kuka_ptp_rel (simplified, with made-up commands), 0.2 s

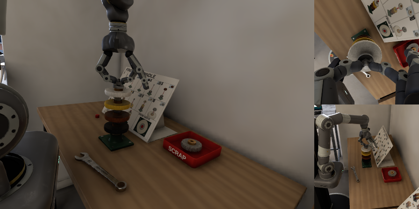R joints -44 4 7 109 -27 78 50, 357 339 246, 6 -2 -100, 95 -32 7, 12, tips 0 -20 158, 30 99 175, 0 15 159, -30 98 175. Torso joints 630. Camera 199 -324 374, 42 86 -28, 91 -41 11

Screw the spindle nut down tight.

PTP_REL {A1 -6.80, A2 0.87, A3 -7.05, A4 -0.98, A5 -0.23, A6 1.84, A7 20.56}
GRIP(0.2)
